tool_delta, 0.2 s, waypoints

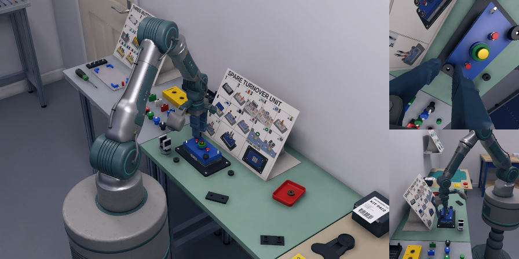R -21 1282 1760, 0 100 0, -57 0 -82, 29. Base. Camera 2218, -1 58 81, 100 2 0

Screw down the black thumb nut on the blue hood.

R506498502500500440500 B500500500
